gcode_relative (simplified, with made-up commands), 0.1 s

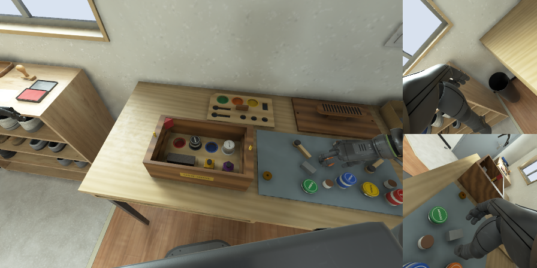R 309 -460 984, 11 -2 -99, 29 96 1, 49, tips 13 9 104, 20 71 105, 5 70 106, -8 34 55, -18 32 50. L 500 479 1091, 0 0 -100, -97 26 0, 81, tips 13 10 103, 18 -89 104, 3 -90 105, -11 -90 102, -24 -88 86. Base. Head -9 54. Camera 124 -11 1495, 58 -9 -81, -15 -99 0

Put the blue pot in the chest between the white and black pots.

T1 G91 G1 X-6.7 Y-13.6 Z-6.2 A0.1 B0.2 C0.0 S49.5
